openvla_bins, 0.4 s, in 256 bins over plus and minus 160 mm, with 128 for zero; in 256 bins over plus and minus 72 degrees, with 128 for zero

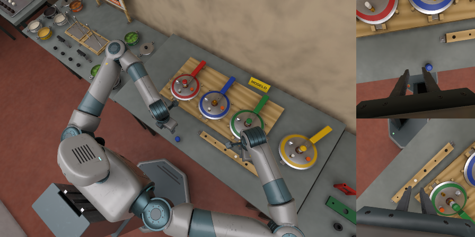R 308 164 976, 12 37 92, 2 -93 37, 29. L -49 56 1100, 13 36 92, 77 55 -32, 44. Base. Camera 1961, -12 -37 -92

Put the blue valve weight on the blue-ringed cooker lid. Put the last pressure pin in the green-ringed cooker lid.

123 137 150 128 128 128 57 147 148 127 128 126 129 87 128 128 128
